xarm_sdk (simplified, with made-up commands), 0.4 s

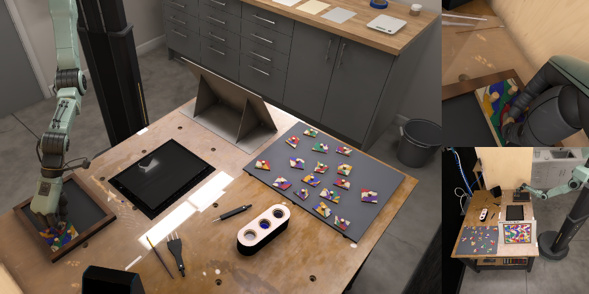R 769 299 42, 3 0 -100, 100 8 3, 0, tips 19 42 149, 21 71 150, 8 53 86, -13 48 77. Base. Camera 1262 991 1027, -69 -21 -69, -29 96 0
arm.set_servo_cartesian([768.9, 299.2, 42.4, 178.3, 0.1, 94.5])
arm.set_gripper_position(3)
arm.move_thumb(19.4, 42.2, 148.9)
arm.move_index(21.4, 70.6, 149.9)
arm.move_middle(8.4, 52.9, 86.1)
arm.move_ring(-13.2, 48.4, 76.9)
base.move(0.0, 0.0, 0.0)

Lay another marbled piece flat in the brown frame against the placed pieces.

arm.set_servo_cartesian([768.9, 299.3, 41.2, 178.2, 0.1, 94.5])
arm.set_gripper_position(82)
arm.move_thumb(19.4, 33.1, 149.0)
arm.move_index(20.4, 79.2, 149.9)
arm.move_middle(8.4, 52.9, 87.6)
arm.move_ring(-13.2, 48.4, 79.4)
base.move(0.1, 0.0, 0.0)
